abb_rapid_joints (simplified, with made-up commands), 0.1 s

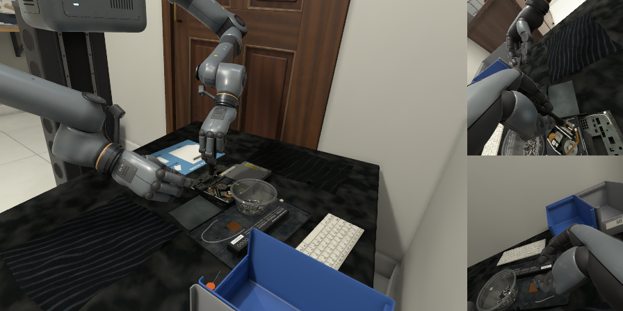R joints 28 62 -70 110 143 27 -8, 514 -104 642, 30 81 -50, 94 -35 1, 8, tips 17 29 123, 25 64 125, 6 44 75, -13 40 67. L joints 33 54 -68 114 53 -39 -8, 454 58 623, 3 1 -100, -31 95 0, 8, tips 16 -34 123, 24 -58 124, 6 -59 124, -14 -43 56. Torso joints 527. Base. Camera 883 -468 960, -50 74 -44, 81 59 7
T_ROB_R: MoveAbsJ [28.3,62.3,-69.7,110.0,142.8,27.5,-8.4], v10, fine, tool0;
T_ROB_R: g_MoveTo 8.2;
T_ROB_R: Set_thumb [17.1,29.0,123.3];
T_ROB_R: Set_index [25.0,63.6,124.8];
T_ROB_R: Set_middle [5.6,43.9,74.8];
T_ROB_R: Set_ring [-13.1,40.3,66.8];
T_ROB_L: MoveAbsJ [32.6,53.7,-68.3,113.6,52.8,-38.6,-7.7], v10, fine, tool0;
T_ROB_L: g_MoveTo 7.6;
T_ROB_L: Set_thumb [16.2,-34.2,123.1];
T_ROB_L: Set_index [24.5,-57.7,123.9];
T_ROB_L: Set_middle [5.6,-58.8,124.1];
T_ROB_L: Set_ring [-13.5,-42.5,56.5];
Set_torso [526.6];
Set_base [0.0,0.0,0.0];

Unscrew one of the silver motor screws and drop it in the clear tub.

T_ROB_R: g_MoveTo 8.4;
T_ROB_R: Set_thumb [16.9,29.3,123.4];
T_ROB_R: Set_index [25.0,63.2,124.7];
T_ROB_R: Set_middle [5.6,43.9,74.4];
T_ROB_R: Set_ring [-13.2,40.1,66.5];
T_ROB_L: MoveAbsJ [44.2,53.1,-72.7,107.7,85.0,-41.4,-44.4], v500, fine, tool0;
T_ROB_L: g_MoveTo 0.0;
T_ROB_L: Set_thumb [20.8,-69.1,105.3];
T_ROB_L: Set_index [23.0,-39.0,115.2];
T_ROB_L: Set_middle [5.6,-39.1,113.1];
T_ROB_L: Set_ring [-13.4,-42.4,56.6];
